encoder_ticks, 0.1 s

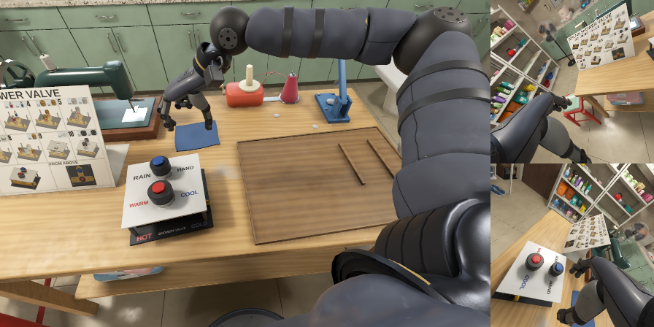R joints 105 50 -100 105 103 -52 -5, 534 -131 249, 0 0 -100, 54 84 1, 70, tips 15 4 125, 24 89 125, 6 89 125, -10 40 66, -22 40 59. L joints -38 62 86 133 85 -104 23, 291 466 314, 0 0 -100, -98 -18 0, 96, tips 15 12 123, 21 -106 124, 4 -106 125, -13 -107 122, -28 -104 102. Torso joints 647. Base. Head -30 50. Camera 116 -39 594, 56 -32 -77, -50 -87 0
3247,2617,907,3238,3218,1458,1993,70,15,4,125,24,89,125,6,89,125,-10,40,66,-22,40,59,1618,2757,3028,3566,3020,863,2312,96,15,12,123,21,-106,124,4,-106,125,-13,-107,122,-28,-104,102,647,0,0,2048,1706,2617

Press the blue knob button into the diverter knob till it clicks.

3248,2619,909,3237,3222,1452,1989,71,15,4,125,24,90,125,6,89,125,-10,40,65,-21,40,59,1618,2757,3028,3566,3020,862,2312,96,15,12,123,21,-106,124,4,-106,125,-13,-107,122,-28,-104,102,647,0,0,2048,1706,2617
